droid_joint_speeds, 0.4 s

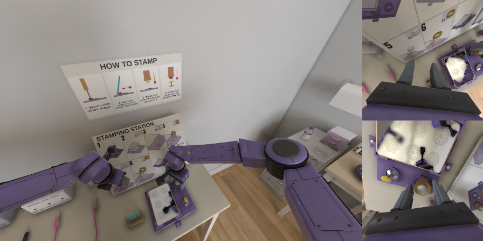R joints 93 13 68 90 69 81 -90, 461 15 829, 0 0 -100, 60 80 0, 50. L joints 99 78 73 135 48 83 24, 426 249 917, 31 -7 -95, -21 -98 0, 40. Torso joints 738. Base. Camera 136 0 1466, 78 -1 -62, -1 -100 0

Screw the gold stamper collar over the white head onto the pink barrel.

[0.04, -0.01, -0.04, 0.00, 0.06, -0.05, -0.58, 0.62, 0.00, 0.00, 0.00, 0.00, 0.00, 0.00, 0.00, 0.57, 0.000, 0.000, 0.000, 0.000]
